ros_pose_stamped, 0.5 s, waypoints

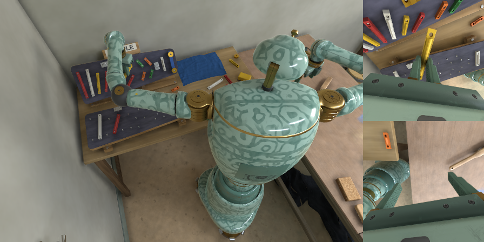R 389 -311 175, 1 1 -100, 56 -83 0, 110. L 399 622 231, 0 0 -100, -24 -97 0, 13. Base. Camera -477 251 1120, 54 6 -84, 4 -100 -5
right_pose: {position: {x: 0.3888, y: -0.3108, z: 0.1753}, orientation: {x: -0.956, y: -0.294, z: -0.005, w: 0.002}}
right_gripper: {position: 0.1100}
left_pose: {position: {x: 0.3994, y: 0.6219, z: 0.2313}, orientation: {x: 0.993, y: -0.122, z: 0.002, w: 0.001}}
left_gripper: {position: 0.0132}
base: {forward: 0.0000, left: 0.0000, turn_left: 0.000}

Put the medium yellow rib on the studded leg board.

right_pose: {position: {x: 0.3887, y: -0.3108, z: 0.1753}, orientation: {x: -0.956, y: -0.294, z: -0.006, w: 0.002}}
left_pose: {position: {x: 0.3992, y: 0.6220, z: 0.2318}, orientation: {x: 0.993, y: -0.122, z: 0.001, w: 0.000}}
left_gripper: {position: 0.0002}
base: {forward: 0.0010, left: 0.0000, turn_left: 0.258}
